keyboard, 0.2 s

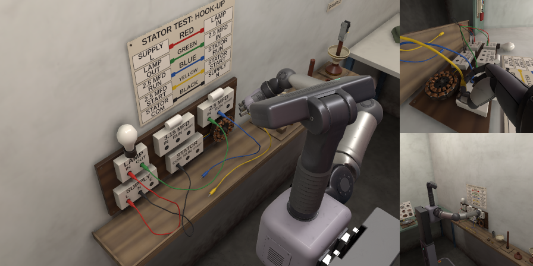R 144 960 1104, -40 80 45, -74 1 -67, 2, tips 15 28 91, 17 48 93, 6 38 52, -9 37 47. Base. Camera 1181, -1 70 72, 100 1 0

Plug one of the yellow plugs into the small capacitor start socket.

> a13 f3 w1 k1 q1 l4 x2
